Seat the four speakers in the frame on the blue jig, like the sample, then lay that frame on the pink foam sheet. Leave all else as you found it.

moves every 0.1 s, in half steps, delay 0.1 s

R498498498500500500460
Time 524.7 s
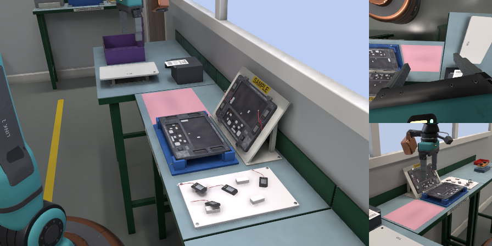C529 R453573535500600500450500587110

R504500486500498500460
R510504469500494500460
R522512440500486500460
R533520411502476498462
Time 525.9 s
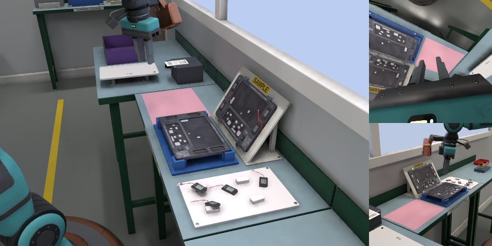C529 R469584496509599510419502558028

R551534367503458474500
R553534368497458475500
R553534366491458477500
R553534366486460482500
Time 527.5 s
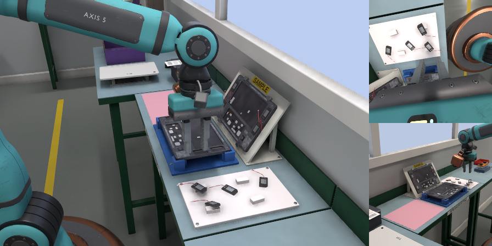C529 R505609408497599485408491463028

R532572419492468517500
R518568452495478511500
R509552479
R503532494
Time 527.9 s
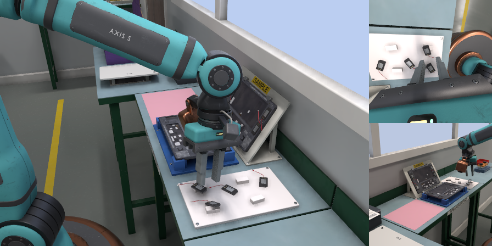C529 R510620397491598481415483450028

hold
hold
hold
hold
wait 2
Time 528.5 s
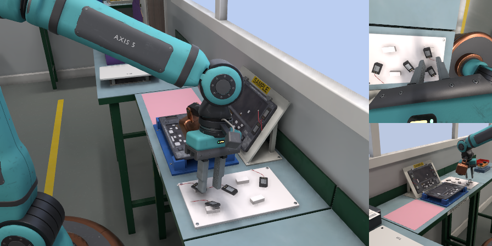C529 R510622397491598481415482450028

hold
hold
hold
R496498500
R496496501
hold
hold
R498498500
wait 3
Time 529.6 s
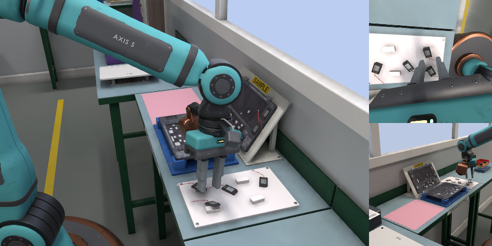C529 R510622397491598481415482450028

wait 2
R500508500
R504520500
R504532497
R505534491
R501530488
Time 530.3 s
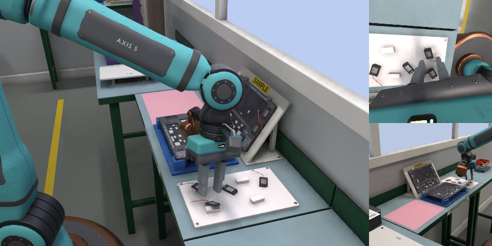C529 R510626397491598480415482450028

R501520488
R499512494
hold
hold
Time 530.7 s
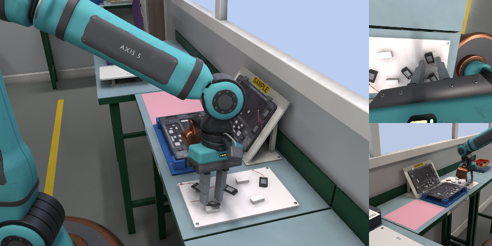C529 R511629395491598481415482450028

hold
R498498500500500500487
hold
hold
hold
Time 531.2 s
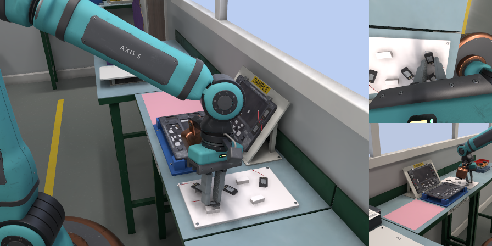C529 R511629395491598481415482450019

hold
R498498500500500498495
hold
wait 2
R498480502
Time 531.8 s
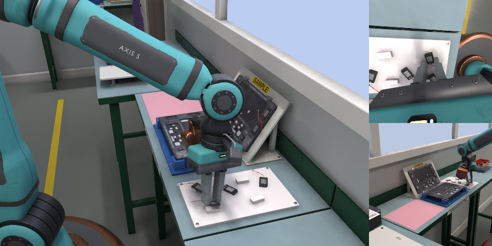C529 R511629395492598481415483450019

R497462506500504498500
R490444529503520490500
R483438556509538479500
R475448586514552468500
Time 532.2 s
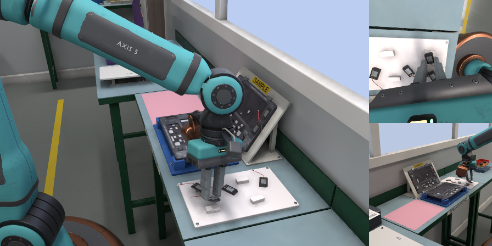C529 R510624397493598482412485454019

R471464603521560458500
R469480615528564455500
R469490619532566456500
R466494623537568462500
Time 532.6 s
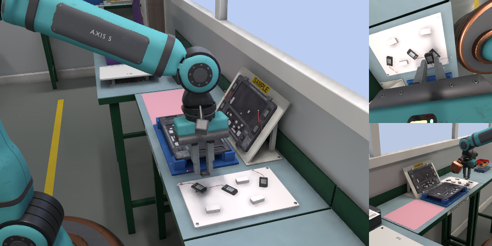C529 R506618413510599492401509485019

R466496627538568469500
R463496630539570481500
R465494635537572491500
R465496637534574502500
